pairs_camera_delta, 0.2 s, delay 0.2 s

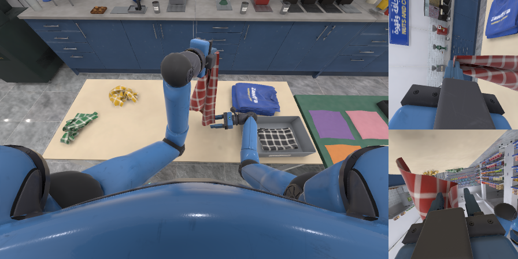R 114 -46 818, -95 9 29, -6 88 -47, 50. L 61 -273 458, 46 -59 66, -10 71 70, 3. Base. Head 0 62. Camera 867, 0 -47 -88

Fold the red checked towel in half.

R: position x=+0 y=+0 z=+0 grip=-40 | L: position x=+0 y=+0 z=+0 grip=+2 | base forward=+0 left=+0 turn_left=+0.0
